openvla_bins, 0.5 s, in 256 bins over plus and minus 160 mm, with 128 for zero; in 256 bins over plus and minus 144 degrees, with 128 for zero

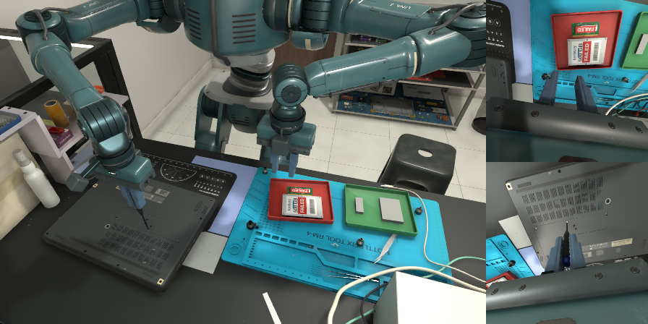R -229 83 656, 4 73 68, -93 -22 29, 10. L 91 15 687, 4 73 68, 92 23 -31, 28. Base. Camera 625, -3 -74 -67

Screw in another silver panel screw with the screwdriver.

128 128 128 126 87 90 0 128 128 128 128 128 128 65 128 128 128
